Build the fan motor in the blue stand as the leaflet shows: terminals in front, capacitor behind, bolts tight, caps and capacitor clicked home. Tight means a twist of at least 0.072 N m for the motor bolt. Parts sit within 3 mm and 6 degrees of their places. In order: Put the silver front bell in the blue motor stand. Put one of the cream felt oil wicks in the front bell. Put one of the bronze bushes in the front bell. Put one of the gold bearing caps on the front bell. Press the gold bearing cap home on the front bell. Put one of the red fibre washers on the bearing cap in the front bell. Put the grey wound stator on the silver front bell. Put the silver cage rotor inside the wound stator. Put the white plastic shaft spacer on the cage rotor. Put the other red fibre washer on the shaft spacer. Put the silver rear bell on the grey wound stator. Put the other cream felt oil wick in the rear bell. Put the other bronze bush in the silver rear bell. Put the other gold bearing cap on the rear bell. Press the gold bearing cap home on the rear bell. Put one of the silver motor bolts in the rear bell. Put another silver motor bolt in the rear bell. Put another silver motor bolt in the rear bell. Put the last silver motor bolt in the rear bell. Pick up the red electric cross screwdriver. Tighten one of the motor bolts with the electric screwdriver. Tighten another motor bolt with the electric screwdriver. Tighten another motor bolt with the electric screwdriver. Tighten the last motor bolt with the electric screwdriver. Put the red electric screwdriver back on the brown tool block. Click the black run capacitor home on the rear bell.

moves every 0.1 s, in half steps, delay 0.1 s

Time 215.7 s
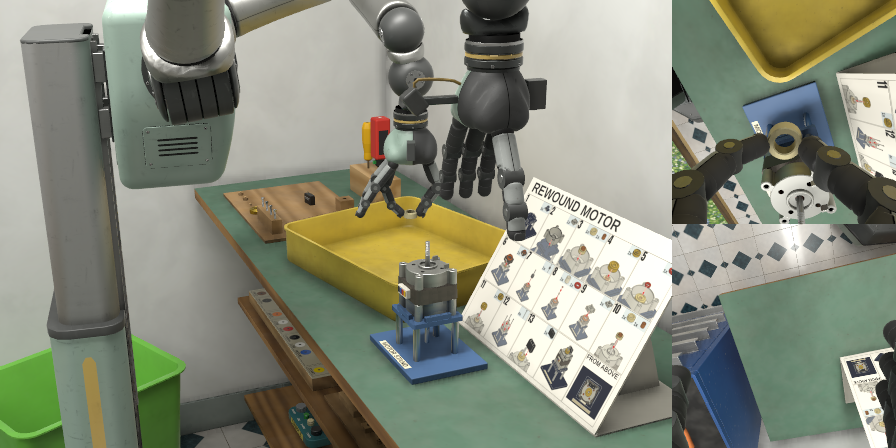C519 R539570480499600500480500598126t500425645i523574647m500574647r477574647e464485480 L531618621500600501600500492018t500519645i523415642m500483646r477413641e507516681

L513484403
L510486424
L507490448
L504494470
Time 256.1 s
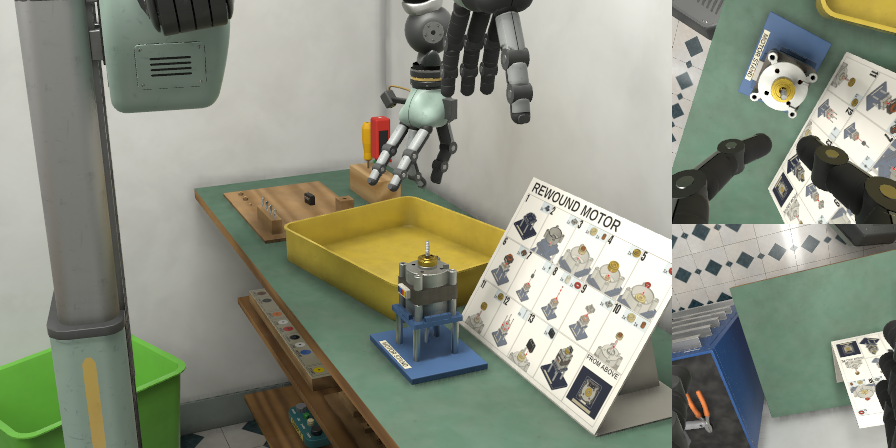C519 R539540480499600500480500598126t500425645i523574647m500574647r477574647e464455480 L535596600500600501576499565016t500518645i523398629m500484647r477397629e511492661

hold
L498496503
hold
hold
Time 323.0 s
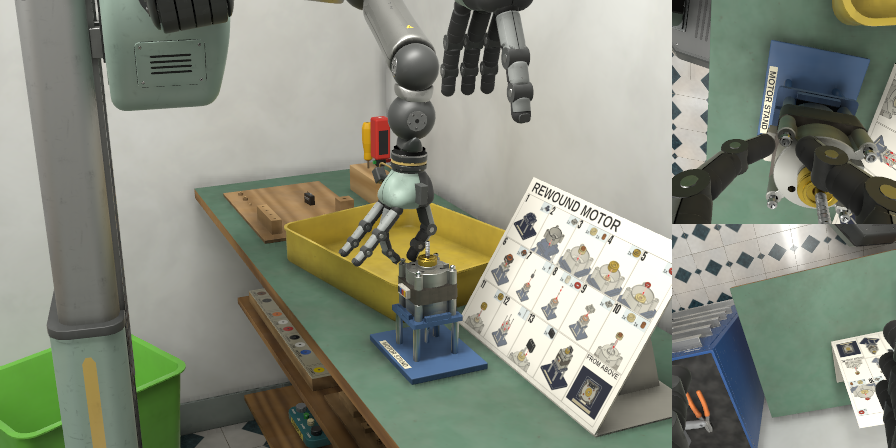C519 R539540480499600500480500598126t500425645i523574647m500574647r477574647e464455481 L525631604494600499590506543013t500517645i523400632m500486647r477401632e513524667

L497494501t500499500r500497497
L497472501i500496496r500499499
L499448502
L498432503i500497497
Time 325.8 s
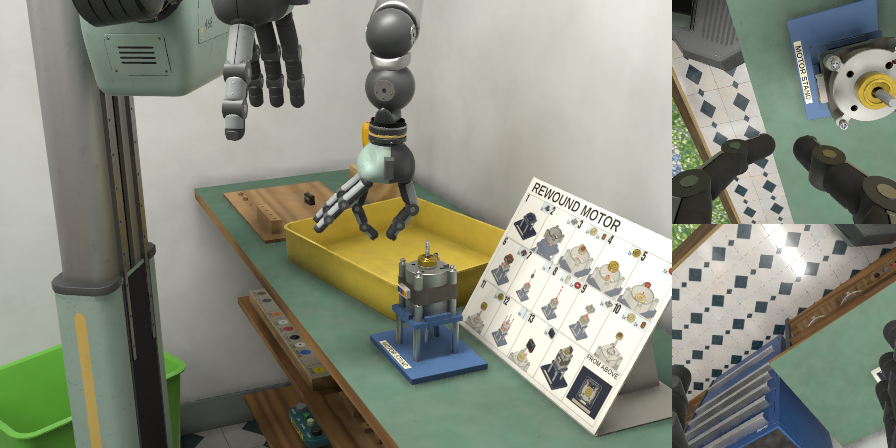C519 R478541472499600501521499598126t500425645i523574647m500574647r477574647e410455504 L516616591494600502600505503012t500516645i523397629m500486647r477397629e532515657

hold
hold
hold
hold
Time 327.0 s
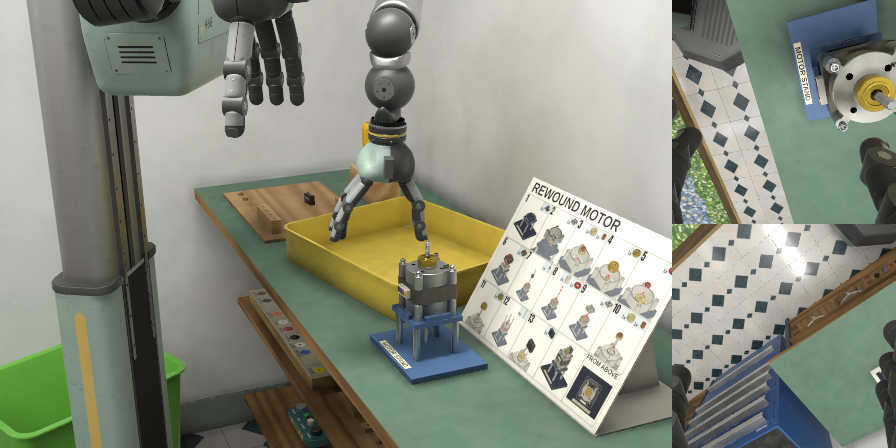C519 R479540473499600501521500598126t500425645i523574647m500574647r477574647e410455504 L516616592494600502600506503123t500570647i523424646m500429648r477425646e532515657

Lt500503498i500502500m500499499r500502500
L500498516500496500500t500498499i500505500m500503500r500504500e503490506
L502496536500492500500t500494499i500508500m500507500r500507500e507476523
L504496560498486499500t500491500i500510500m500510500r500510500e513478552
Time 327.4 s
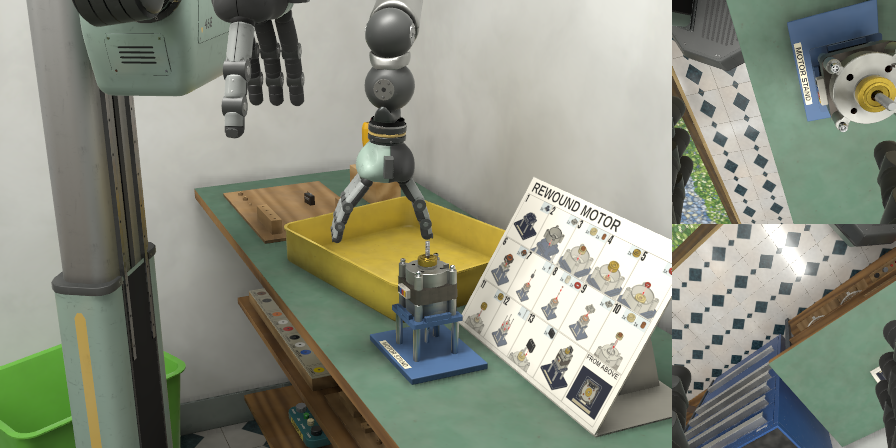C519 R478540473499600501521500598126t500425645i523574647m500574647r477574647e410455504 L516616594494600502600505505126t500572645i523429647m500429647r477429647e533512659

L507496583500480500500t500490500i500510500m500510500r500510500e516490575
L509496603500472500500t500491500i500510500m500510500r500511500e515500597
L512494618500464500500t500493499i500511499m500510499r500510499e509498614
L509496623500460500500t500494499i500511499m500510499r500510499e501496621
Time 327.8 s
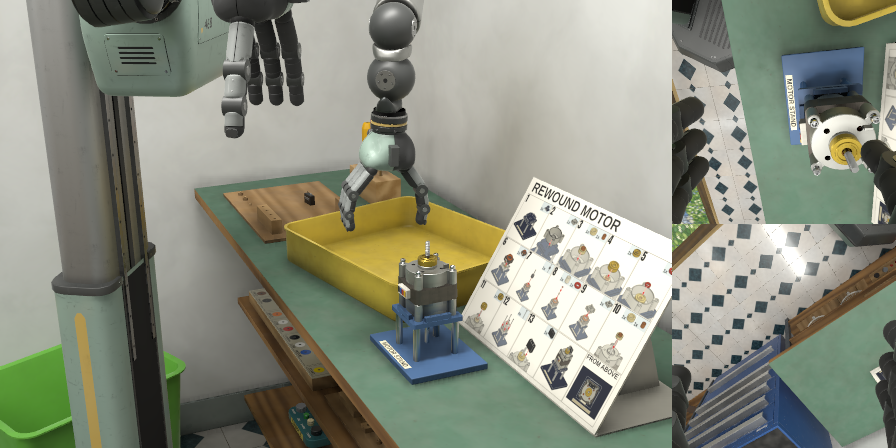C519 R479540473499600501521500598126t500425645i523574647m500574647r477574647e410455504 L518615613495600500597505522102t500562646i523441647m500441647r477442647e536511680

L509496623501456498500t500494500i500511500m500511500r500511500e491498625
L509494626501452498500t500493500i500511500m500511500r500511500e480496629
L510494629500448500500t500492499i500506500m500511500r500511500e466496633
L510494624500446500500t500491500i500505500m500505500r500505500
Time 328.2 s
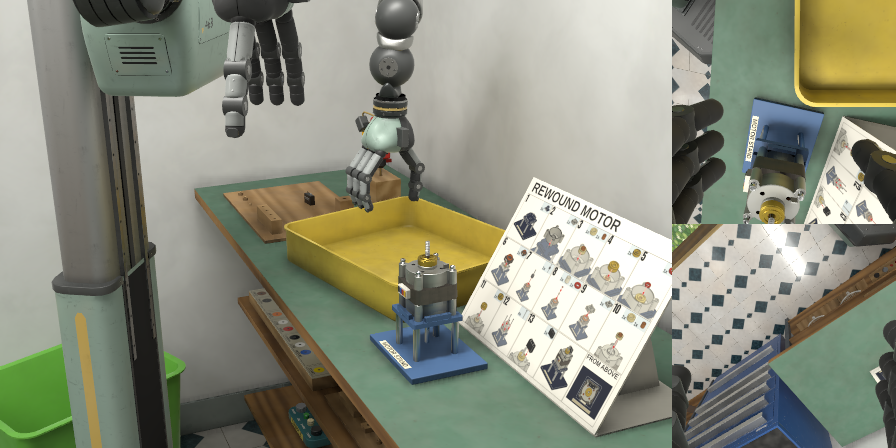C519 R479540473499600501521500598126t500425645i523574647m500574647r477574647e410455504 L520614639496600498584505554083t500555645i523455646m500454647r477454647e531510709

L509496626502444501500t500491500i500504500m500504500r500504500
L509496626503444499500t500490500
L509496626501442498500t500495500i500504500m500505500r500505500
L509496623501440498500t500502500i500501500m500501500r500501500
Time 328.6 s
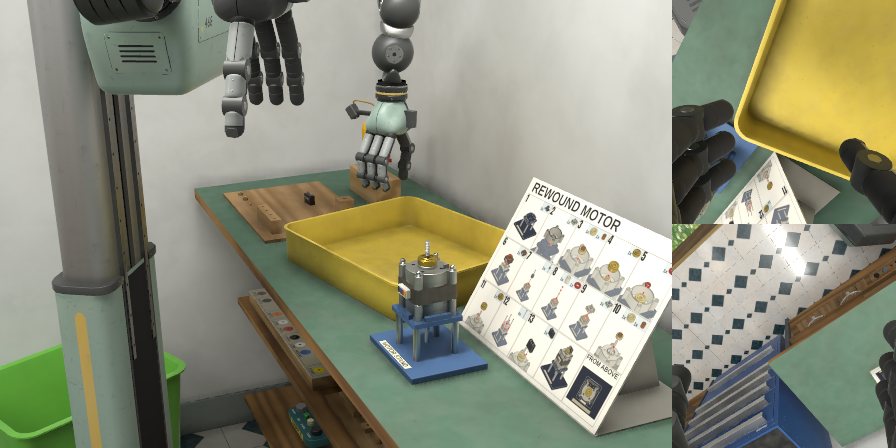C519 R479540473499600501521500598126t500425645i523574647m500574647r477574647e410455504 L522613666497600497554504584068t500545645i523459646m500459647r477459647e516511738

L506496624502438501500t500501500i500501500
L505496626502436501500t500497500
L505496626503436499500t500485498i500507499m500507499r500506499
L504496628503434499500t500500499i500500501m500499500r500499500
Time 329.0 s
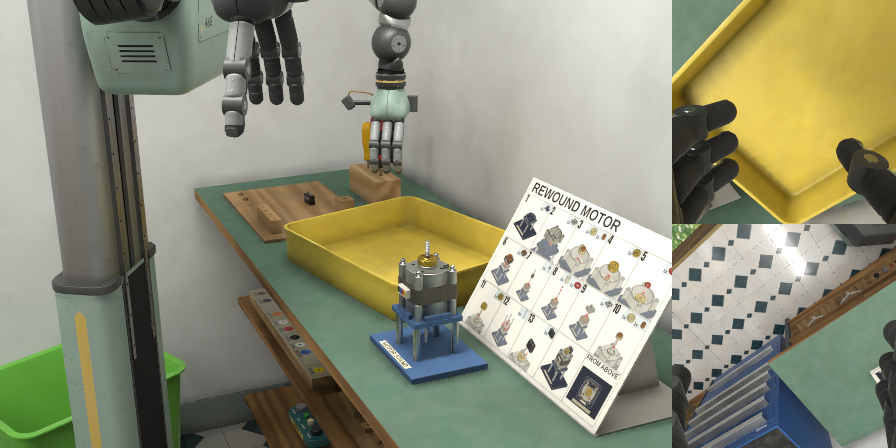C519 R478540473499600501521500598126t500425645i523574647m500574647r477574647e411455504 L524612693498600496509504599066t500545645i523460646m500460646r477461646e492513758

L502498622501434498500t500499500i500499500m500499500
L502498619503436499500
L500498623502436501500
L501498621502436501500
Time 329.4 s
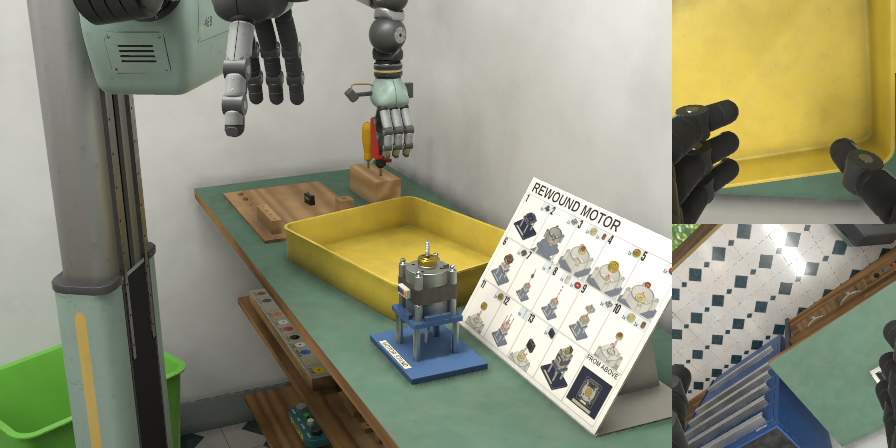C519 R478540473499600501521500598126t500425645i523574647m500574647r477574647e411455504 L525612719500600497461503592063t500542645i523461646m500461646r477460646e471516766

L499498625502436501500e433516512
L498498622503438499500
R497498501 L496498621503438499500
L497498624502440501500e475494504
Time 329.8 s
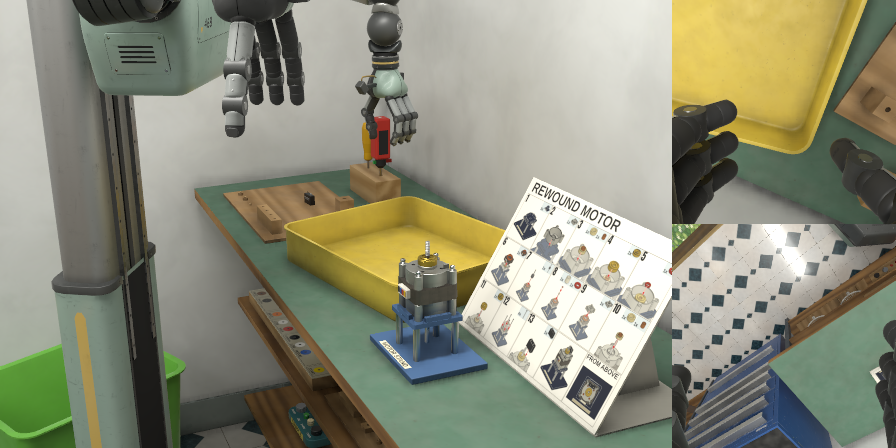C519 R479540473499600501521500598126t500425645i523574647m500574647r477574647e411455504 L526612746501600498422502563063t500541645i523460646m500461646r477460646e458519769

L496500621502442501500
L496500621502444501500
L497500624502446501500
L496500621502450501500
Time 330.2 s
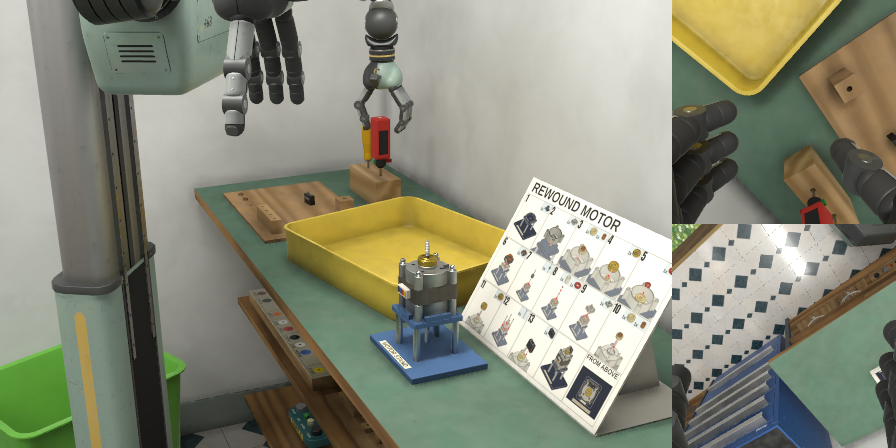C519 R479540473499600501521500598126t500425645i523574647m500574647r477574647e411455504 L525612773500600498403501524063t500541645i523460646m500461646r477460646e457517769

L495498622503452499500
L497498619503456499500
L496500621500458500500
L497500607500466500500
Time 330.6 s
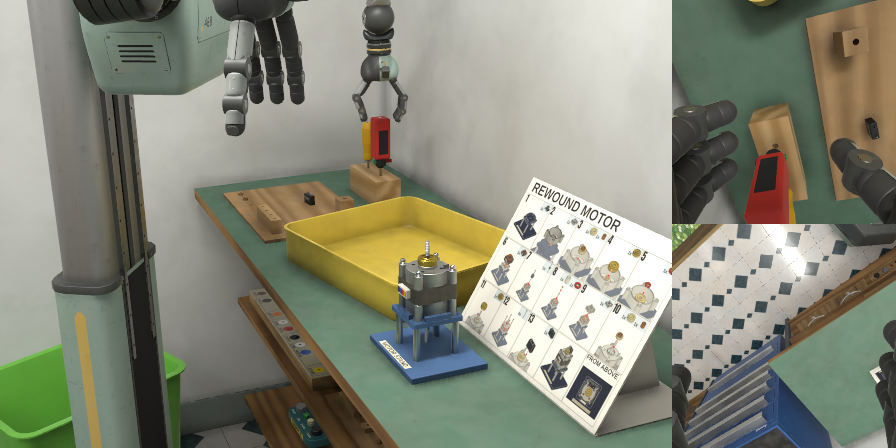C519 R478540474499600500521500598126t500425645i523574647m500574647r477574647e411455504 L525612800500600499401500489063t500541645i523460646m500461646r477460646e466516768

L497500596502472501500
L496500579502478501500
L495500564503482499500
L497496545e572536464
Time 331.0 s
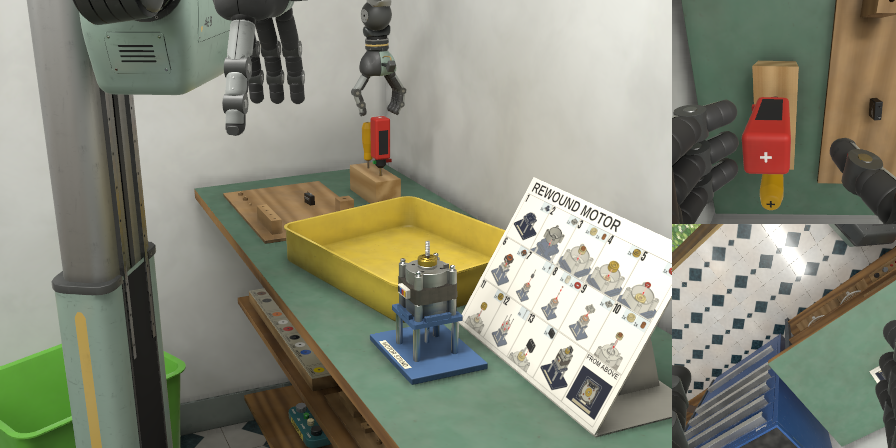C519 R479540474499600500521500598126t500425645i523574647m500574647r477574647e411455504 L525613820500600498405499469063t500541645i523460646m500461646r477460646e487521760

L499494521503496499500
hold
hold
hold
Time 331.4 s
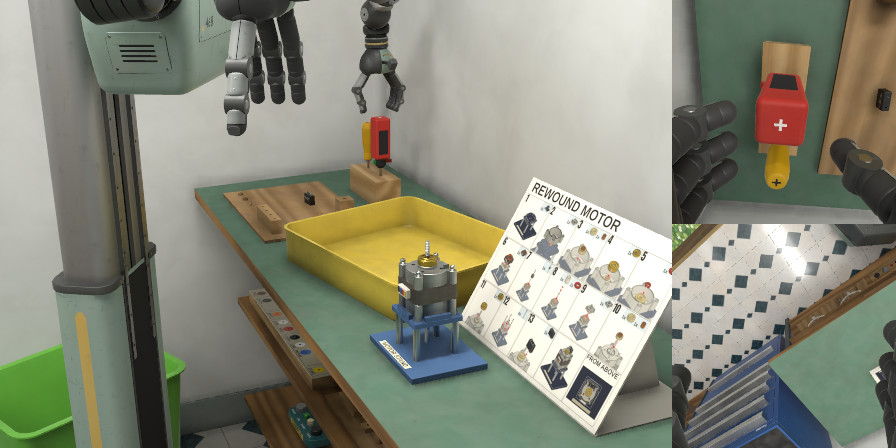C519 R479540474499600500521500598126t500425645i523574647m500574647r477574647e411455504 L525613824500600499406500466063t500541645i523460646m500461646r477460646e491523758

hold
hold
L499498495
hold
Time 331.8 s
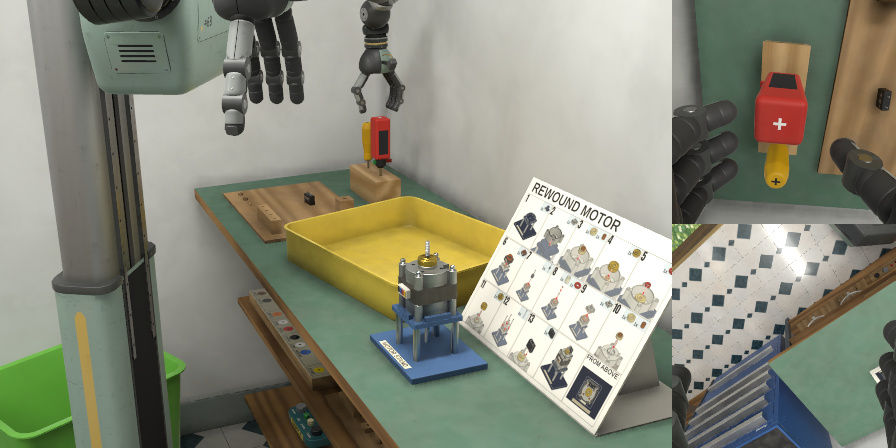C519 R479540474499600500521500598126t500425645i523574647m500574647r477574647e411455504 L525613824500600500406500466063t500541645i523460646m500461646r477460646e491523758

hold
hold
hold
L501518494500504500500
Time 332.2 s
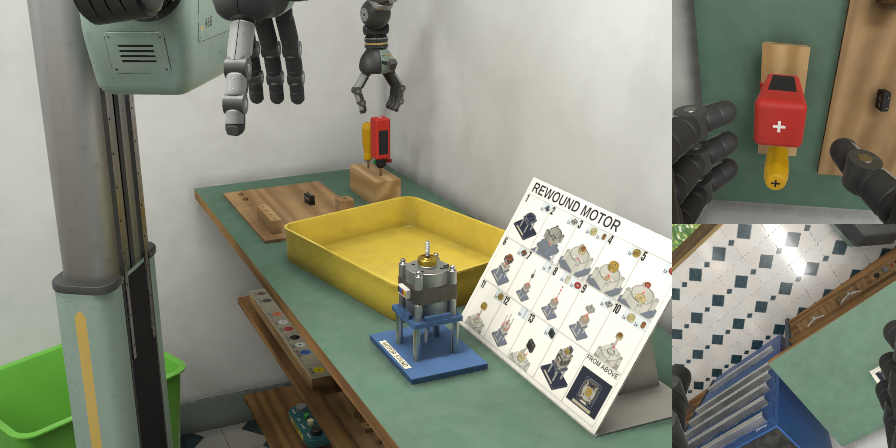C519 R478540474499600500521500598126t500425645i523574647m500574647r477574647e411455504 L525612823500600499406500466063t500541645i523460646m500461646r477460646e490523758

L505540491500508500500
L501558494502508501500
L499566497
L498566499
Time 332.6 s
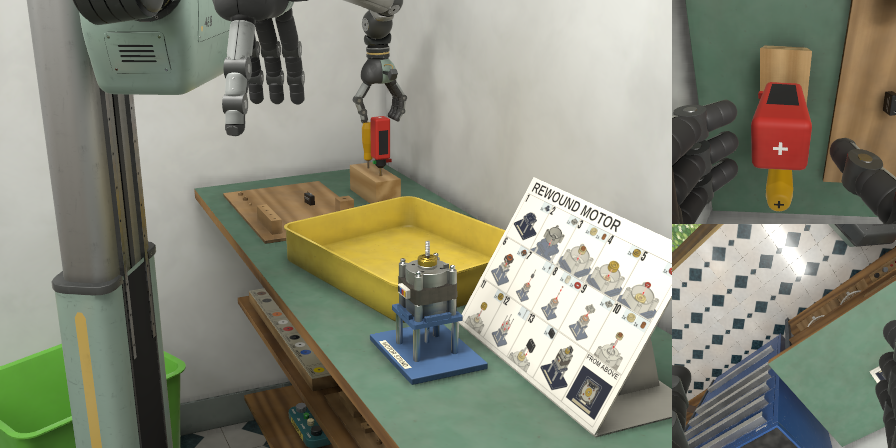C519 R479540474499600500521500598126t500425645i523574647m500574647r477574647e411455504 L526622822500600500405500470063t500541645i523460646m500461646r477460646e491528757

L498562499
L497550498
L497532498
L497514501
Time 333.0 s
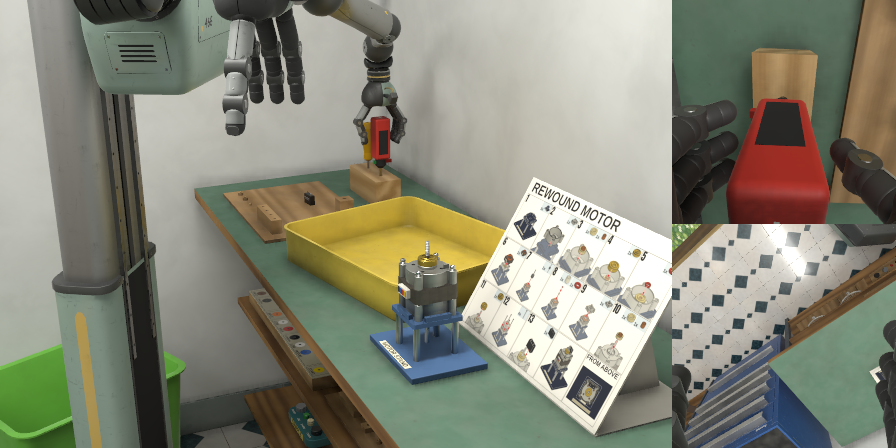C519 R479540474499600500521500598126t500425645i523574647m500574647r477574647e411455504 L526634822500600500405499470063t500541645i523460646m500461646r477460646e492536755

hold
L498498499500502500500
hold
hold
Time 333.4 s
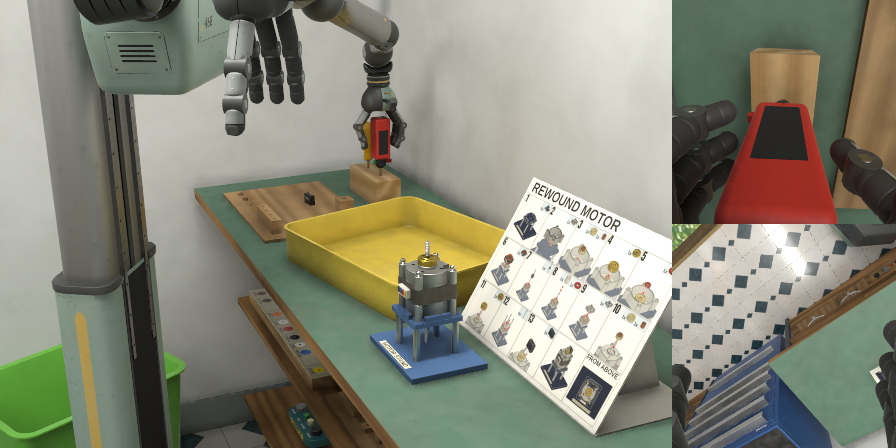C519 R479540474499600500521500598126t500425645i523574647m500574647r477574647e411455504 L526636822500600500404500471063t500541645i523460646m500461646r477460646e492538754

hold
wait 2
L496496500
hold
hold
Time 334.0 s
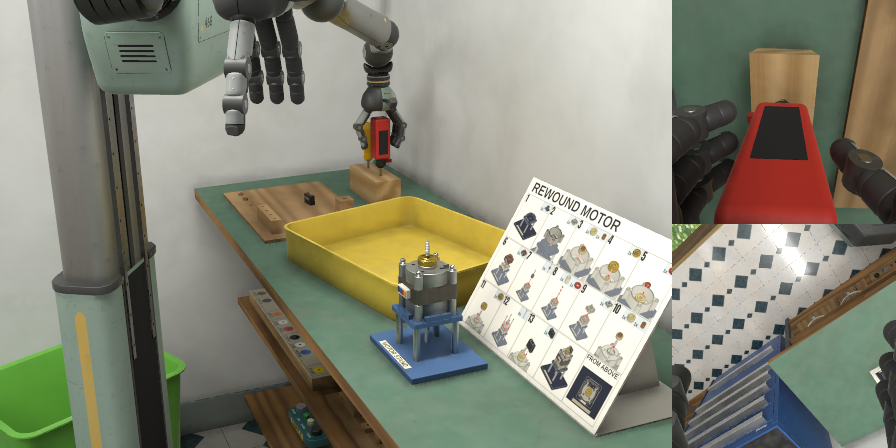C519 R479540474499600500521500598126t500425645i523574647m500574647r477574647e411455504 L525636823500600500404500471063t500541645i523460646m500461646r477460646e492538754

hold
L498498499t500497500i500503500m500503500r500504500
Lt500495500i500505500m500505500r500505500
Lr500505500
Lt500495500i500505500m500505500r500505500
Lt500495500i500505500m500505500r500505500
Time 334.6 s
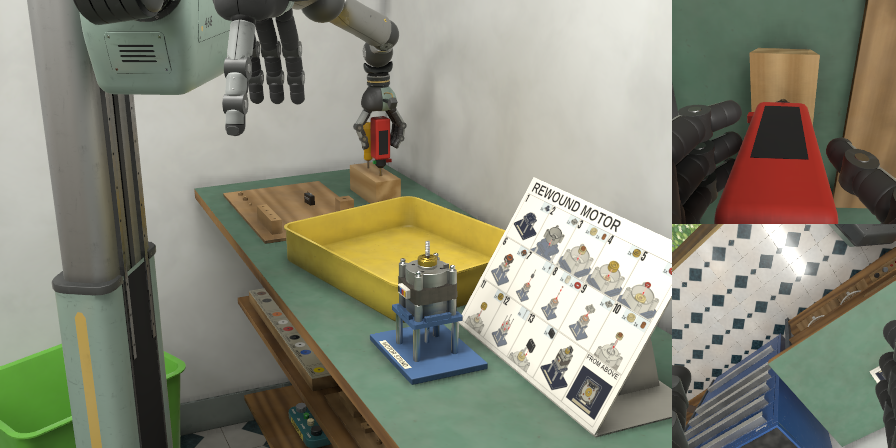C519 R479540474499600500521500598126t500425645i523574647m500574647r477574647e411455504 L526636823500600500404500471056t500538645i523464646m500464646r477464647e492538754

Lt500495500i500505500m500505500r500505500
Lt500495500i500505500m500505500r500505500
Lt500495500i500505500m500505500r500505500
Lt500495500i500505500m500505500r500505500
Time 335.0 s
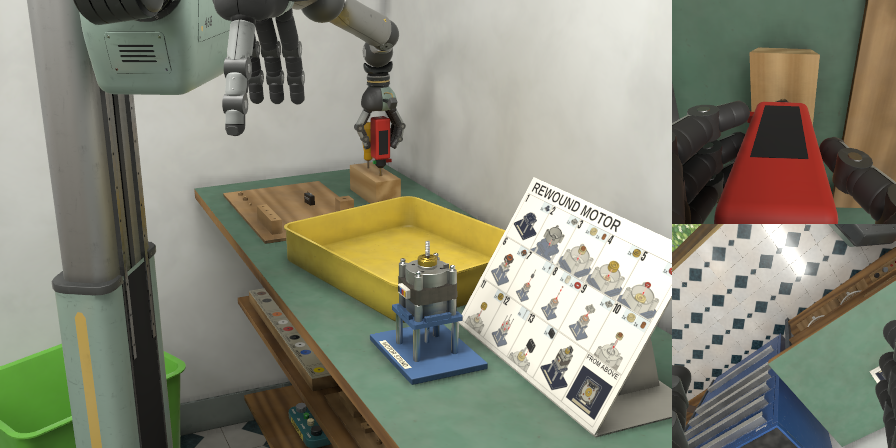C519 R479540474499600500521500598126t500425645i523574647m500574647r477574647e411455504 L525636823500600500404500471045t500533645i523470646m500470646r477470647e492538754

Lt500495500i500505500m500505500r500505500
Lt500495500i500505500m500499500r500505500
Lt500499500i500505500m500499500r500505500
Lt500499500i500501500m500501500r500501500
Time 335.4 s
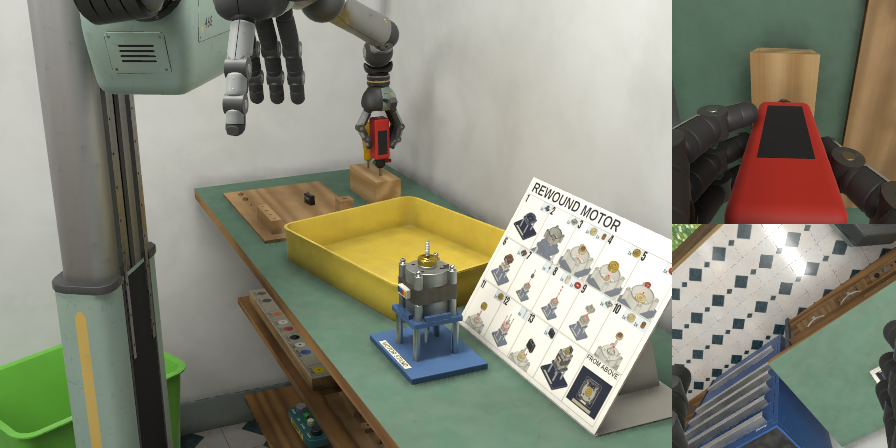C519 R479540474499600500521500598126t500425645i523574647m500574647r477574647e411455504 L526636823500600500404500471040t500530645i523474647m500471647r477475647e492538754

Lt500484495i500507498m500510498r500508498
Lt500468487i500515495m500518495r500515495
Lt500459478i500522492m500523492r500522492
L498486499t500461479
L498468499i500522492m500524492r500522492e495466513
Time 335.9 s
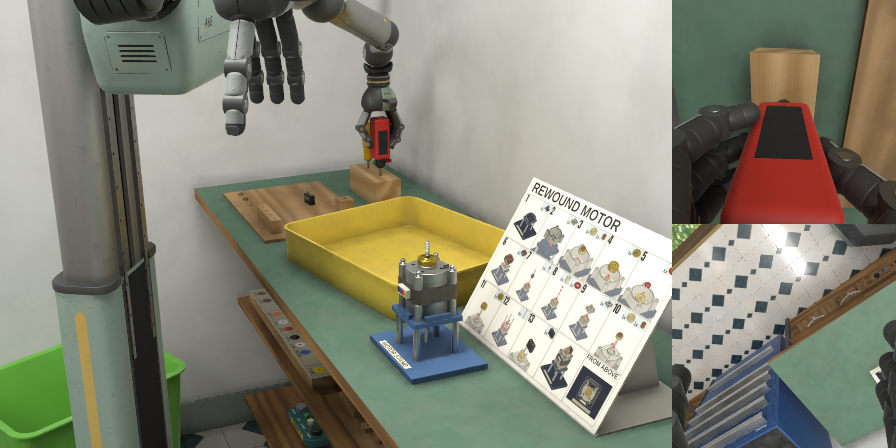C519 R479540474499600500521500598126t500425645i523574647m500574647r477574647e411455504 L526636823500600500404500471035t500526644i523475646m500473646r477476646e492538754

L497442498i500523492e493448519
L495420497e493444517
L496416495e493448512
L498426492e489454510
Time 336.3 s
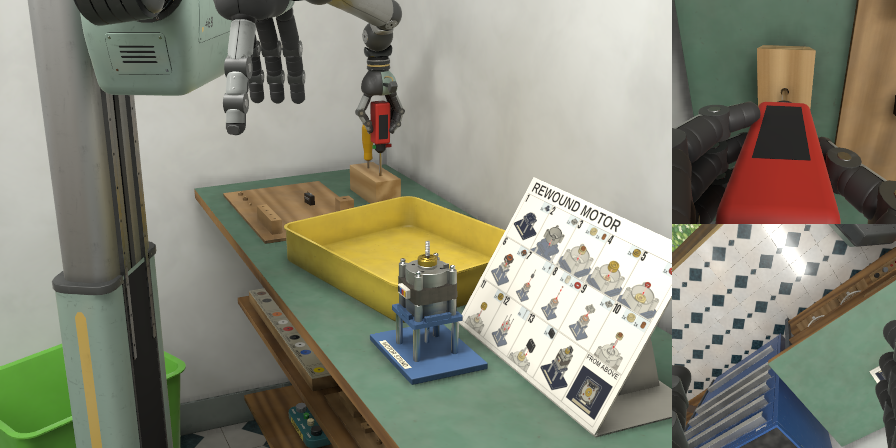C519 R479540474499600500521500598126t500425645i523574647m500574647r477574647e411455504 L526622823500600500404500471035t500526644i523475646m500473646r477476646e489526758

L501444475e471458518
L507458453500504500500
L514462429498510499500
L520464407498514499500
